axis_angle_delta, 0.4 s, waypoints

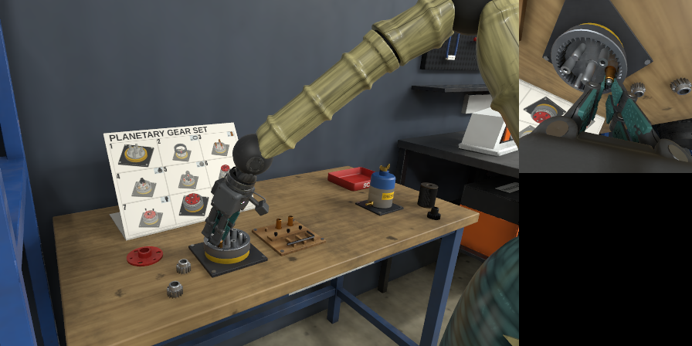R 740 8 75, 39 18 -90, -41 91 1, 14. Base. Camera 66 376 473, 77 -56 -31, -58 -81 3

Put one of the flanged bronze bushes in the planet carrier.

position: 0.0 0.0 0.0; gripper: 2.9
base: 0.0 0.0 0.0
